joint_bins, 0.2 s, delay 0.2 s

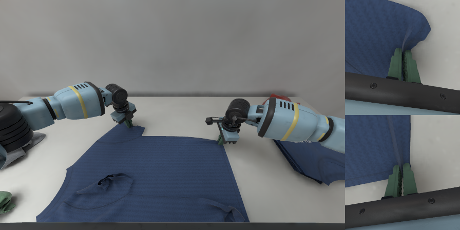R joints 104 46 -94 101 -101 79 -34, 501 -233 815, 0 1 -100, 100 1 0, 5. L joints 110 32 -101 71 89 -74 -83, 606 236 815, 1 -1 -100, 84 -54 1, 5. Torso joints 410. Base. Head 0 46. Camera 192 0 1317, 70 0 -72, 0 -100 0

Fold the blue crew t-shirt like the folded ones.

131 129 130 131 131 132 129 15 133 130 129 132 130 124 132 1 128 128 128 128 128 128
